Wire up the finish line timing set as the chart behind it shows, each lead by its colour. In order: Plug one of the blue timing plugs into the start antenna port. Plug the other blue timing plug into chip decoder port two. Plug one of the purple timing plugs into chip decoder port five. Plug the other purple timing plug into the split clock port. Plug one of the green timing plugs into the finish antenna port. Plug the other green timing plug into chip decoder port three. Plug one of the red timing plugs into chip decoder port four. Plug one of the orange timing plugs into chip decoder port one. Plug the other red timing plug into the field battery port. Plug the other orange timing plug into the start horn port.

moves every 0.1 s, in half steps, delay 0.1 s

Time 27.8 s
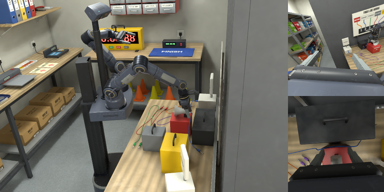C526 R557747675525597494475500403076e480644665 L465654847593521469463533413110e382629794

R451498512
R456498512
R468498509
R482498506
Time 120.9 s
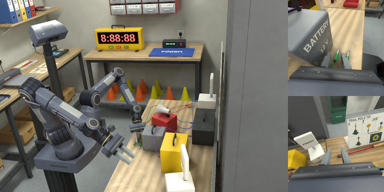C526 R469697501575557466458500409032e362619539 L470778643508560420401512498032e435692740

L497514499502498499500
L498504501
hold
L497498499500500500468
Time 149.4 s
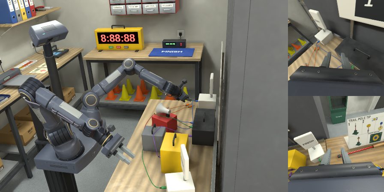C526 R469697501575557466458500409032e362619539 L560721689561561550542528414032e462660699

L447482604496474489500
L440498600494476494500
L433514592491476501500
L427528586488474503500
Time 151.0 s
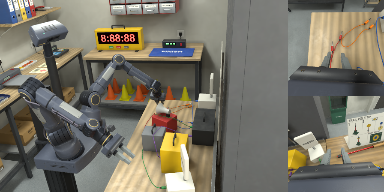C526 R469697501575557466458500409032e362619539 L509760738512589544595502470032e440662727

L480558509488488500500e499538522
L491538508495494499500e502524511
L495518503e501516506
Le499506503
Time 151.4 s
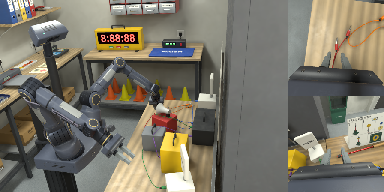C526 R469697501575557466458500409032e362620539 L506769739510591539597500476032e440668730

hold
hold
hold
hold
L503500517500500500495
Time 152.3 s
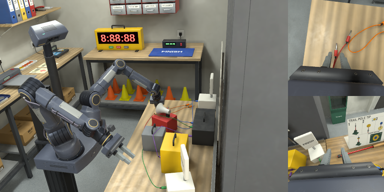C526 R469697501575557466458500409032e362620539 L509772749509592539597500476027e440673732

L510542545502500499500
L506540527
L501528509
L498514492
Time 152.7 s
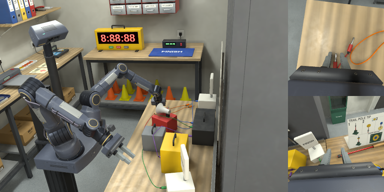C526 R469697501575557466458500409032e362620539 L511781756509591539597500476027e442680733

L493504481
L492498474
L492498474
L492498474
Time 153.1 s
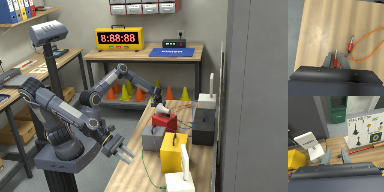C526 R469697501575557466458500409032e362620539 L510781752510591540597500476027e443679733

L492498474
L493496476
L493498481
L495498487
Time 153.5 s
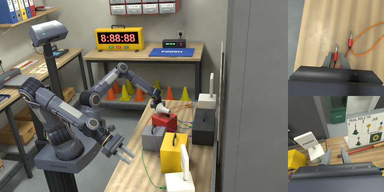C526 R469697501575557466458500409032e362620539 L509781747510591540597500476027e443678732

hold
hold
L497498499500500500473
hold
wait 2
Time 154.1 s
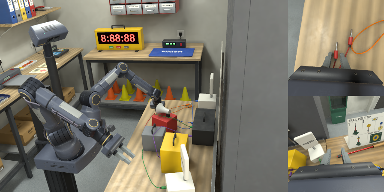C526 R469697501575557466458500409032e362620539 L508781746510591540597500476027e443677732

hold
hold
hold
hold
L500480500
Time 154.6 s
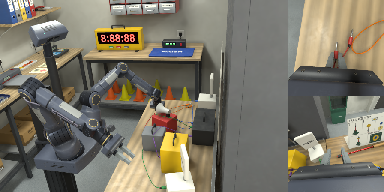C526 R469697501575557466458500409032e362620539 L508781746510591540597500476013e443677732

L498460501e488480503
L495436496
L490422487
L483414466
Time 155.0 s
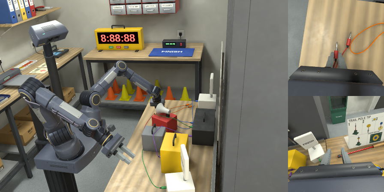C526 R469697501575557466458500409032e362620539 L508772746510591540597500476013e440669731

L470416448
L464418433
L461420428
L460422426e468436472
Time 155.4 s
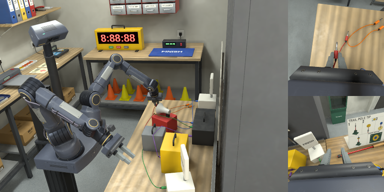C526 R469697501575557466458500409032e362620539 L502755735510591540597500476013e433654726

L460422426e465440472
L460422426498498501500e467440466
L461422425e466440462
L463420424e467444459
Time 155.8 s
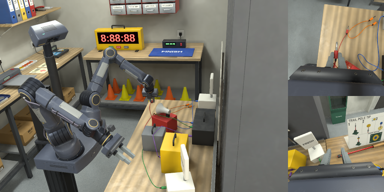C526 R469697501575557466458500409032e362619539 L494738719510591540597500476013e426641719

L466420425e466448457
L468418424e465452456
L468418421e465456456
L469418423e467462459
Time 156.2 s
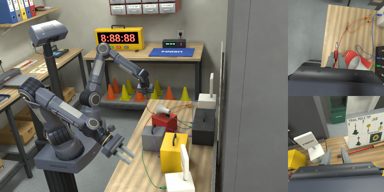C526 R469697501575557466458500409032e362620539 L487721704510591540597500476013e418630709

L472420424e470468464
L476422422500504500500e475476468
L480426421501510502500e483484475
L489440430499518503500e500494488
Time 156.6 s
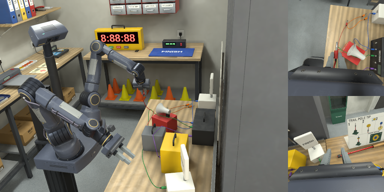C526 R469697501575557466458500409032e362620539 L482705687511591540597500474013e413625702

L504458440499524503500e520504502
L521482449500530504500e544518512
L537500456503534505500
L546514464503536505500
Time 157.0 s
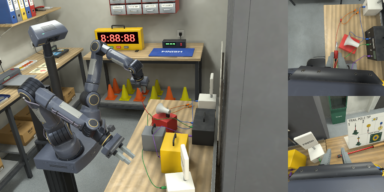C526 R468697501575557466458500409032e362620539 L484698675515591538590503457013e420628704

L552520465502538503500
L554526469504540502500
L555528471504540502500
L556536472504540502500
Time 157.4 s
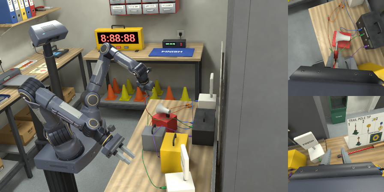C526 R469697501575557466458500409032e362619539 L495703668523591535574507433013e434635705

L558542476503540501500e556544505
L558550480503540501500
L558556485503538501500
L559562487505538501500
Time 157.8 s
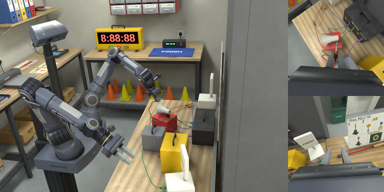C526 R469697501575557466458500409032e362620539 L508713663530591530552511415013e445644706

L560564488505538501500
L560566493504540500500
L561568494504540500500
L560568500504540500500e536558509
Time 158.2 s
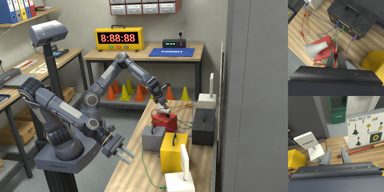C526 R469697501575557466458500409032e362620539 L521727661537590524526515405013e454654706

L561570502504540500500e534562510
L560568507503540498500
L559568510503538498500
L557574511503538498500
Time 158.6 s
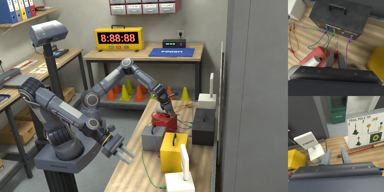C526 R469697501575557466458500409032e362619539 L534741661542589515498518402013e461667708

L552578509503534498500
L537578508503526498500
L522570506503516498500
L509558504
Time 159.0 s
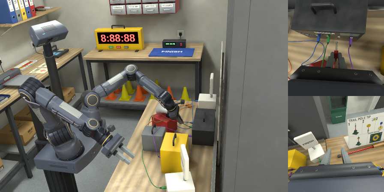C526 R469697501575557466458500409032e362619539 L544758662545589508477521405013e465678708

L505546501499504498500e511536498
L501524502e505524501
L498508501500500500500e501510502
hold
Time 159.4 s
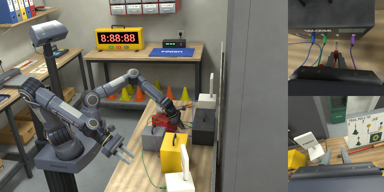C526 R469697501575557466458500409032e362619539 L545766663546589507475521406013e466683708

hold
L512500497499500503500
L523504496500498504500
L520516495
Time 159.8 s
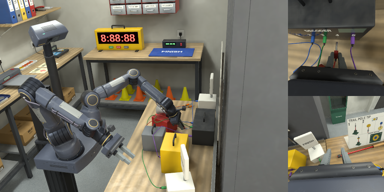C526 R468697501575557466458500409032e362619539 L547766662544589508475521405013e468684706

L511524498
L508524498500500500500
L510518497
L511510496
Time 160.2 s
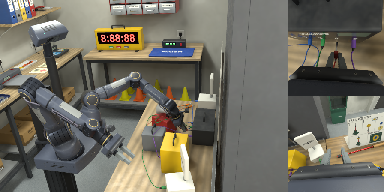C526 R469697501575557466458500409032e362619539 L550771662543590508475521405013e470688703

L512502497
L511498498
L508498498
L506500499
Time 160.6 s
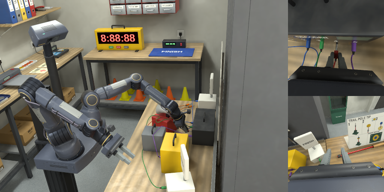C526 R468697501575557466458500409032e362619539 L552772661543590508475521405013e470689702

L502500499
hold
hold
L503500498
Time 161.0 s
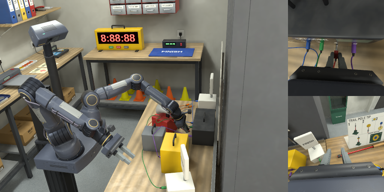C526 R469697501575557466458500409032e362619539 L553772661543590508475521405013e471690701

L510500497
L514500496
L518500494
L524500493
